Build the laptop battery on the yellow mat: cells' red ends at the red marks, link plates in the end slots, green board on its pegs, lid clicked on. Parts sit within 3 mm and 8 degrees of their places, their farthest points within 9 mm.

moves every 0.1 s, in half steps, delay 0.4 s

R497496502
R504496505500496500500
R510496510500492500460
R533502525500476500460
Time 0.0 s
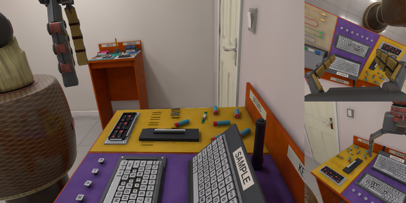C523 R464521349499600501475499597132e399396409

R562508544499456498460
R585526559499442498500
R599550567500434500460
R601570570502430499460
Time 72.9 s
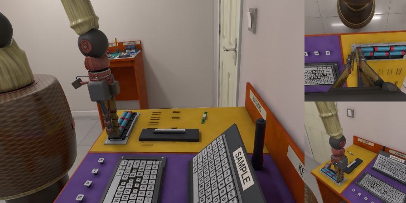C523 R458585410500600500516500599005e425417418

hold
R498496501
R505486504500496500516
R525472511500486500500
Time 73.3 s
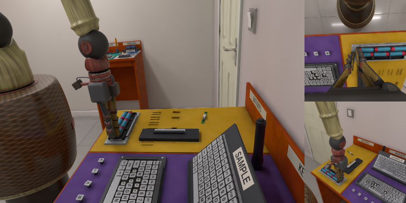C523 R458586410500600500516500599005e426417418

R551462519500474500500
R577470530500462500500
R596484536500452500500
R606494539500448500500
R607496538499446498500
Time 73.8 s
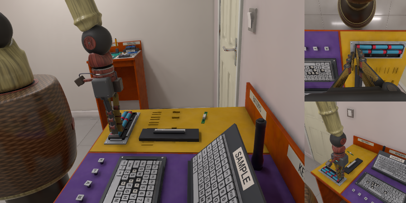C523 R462582411500600500509500600005e425416420

R604496537500446497500
R603496539502448499500
R604496537502448499500
R604496537500448497500
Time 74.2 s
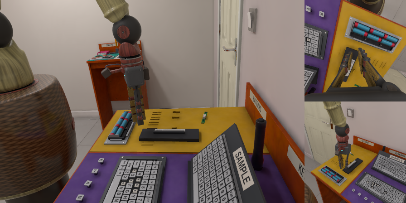C523 R484580419499600500473500596020e432418425

R602496537500450497500
R595494535500452497500
R585496532500456497500
R575496527500462497500
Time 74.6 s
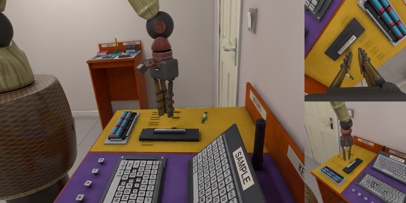C523 R507580427499600500437499578020e444425429

R561498522500470497500
R546502518500476497500
R531508512502484499500
R520512507502490499500
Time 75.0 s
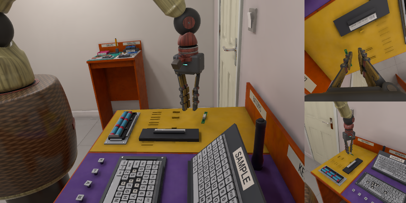C523 R528580434499600500414499551021e454433433

R510510503499494498500
R503506500
hold
hold
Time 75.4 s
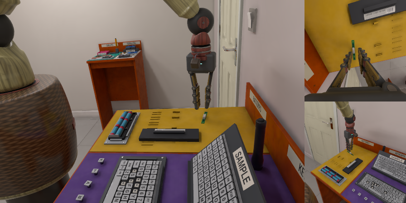C523 R538582438499600500407499536020e460439435

R498496501
hold
hold
hold
hold
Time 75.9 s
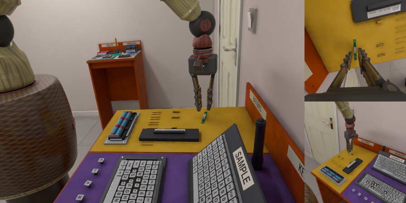C523 R539583438500600500406500535020e461441436

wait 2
R497502500
R497508500
R499522498
R499530498
R497526500
R497514500502500499480
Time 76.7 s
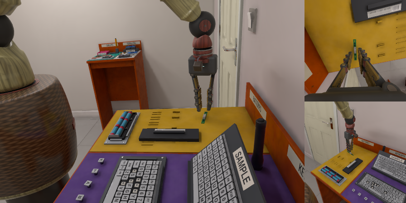C523 R539584438500600500406500535021e461442436

R497502500
R497498500
hold
hold
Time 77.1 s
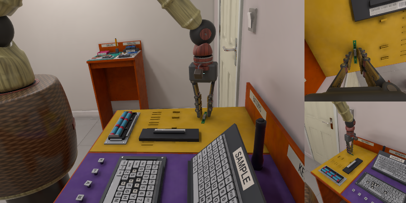C523 R539590438500600500406500535020e464446436

hold
hold
hold
hold
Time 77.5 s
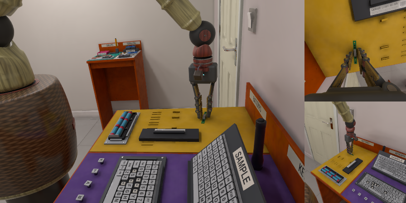C523 R539591438500600500406500535015e464446436

R497490500
R497478500
R492460499500508500500
R482446499499520498500
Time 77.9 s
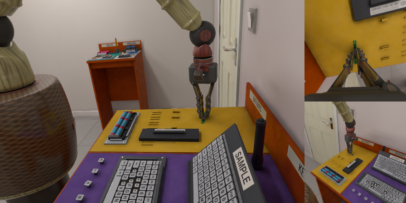C523 R539591438500600500406500535008e464446436

R460452497498548497500
R439466495496574495500
R428484493495590496500
R426492494495596496500
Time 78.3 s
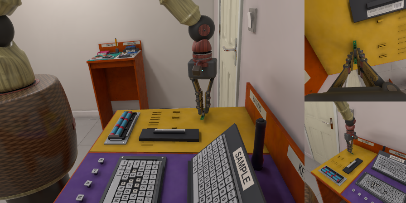C523 R538585437501600500408500539008e462443436

R425500493493598498500
R425500493492598499500
R422498492493600500500
R417496492492604503500
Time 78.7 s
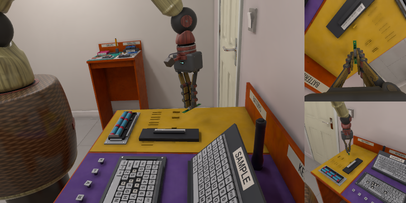C523 R525579436503600496444505582008e453432436

R414496491492608503500
R417498492492608506500
R418498493493606508500
R422498492496602508500
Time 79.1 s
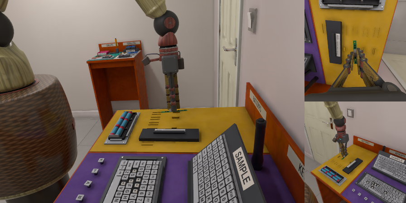C523 R508579435498599488515512598008e446427438

R427498492498594507500
R432498493499584508500
R445498496500570507500
R458502496499556506500
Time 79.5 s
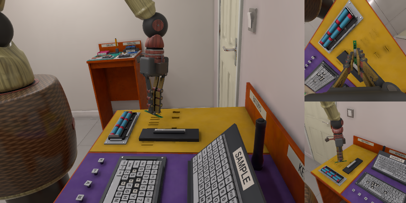C523 R491579433485598489580519557008e441425438

R468506496501540504500
R479512498501526504500
R487512499501516502500
R493508500500508500500
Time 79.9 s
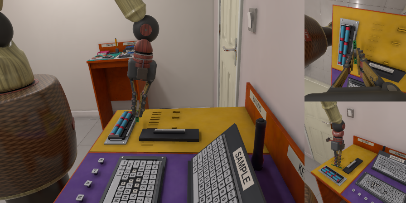C523 R477580432476597499597524503008e438423433

R496502498
hold
hold
hold
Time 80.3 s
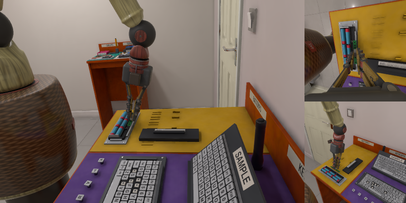C523 R473582432474597504595526485008e439424431

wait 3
R494498502
R490500503
R482502503
R481506504500502500500
R485508503
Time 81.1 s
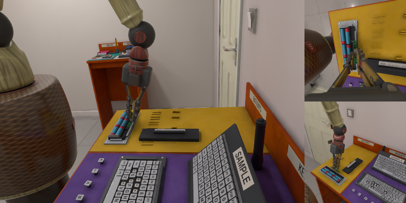C523 R473583432475597504595526485008e439424431

R494510502
R497508500
R499506498
R499504498
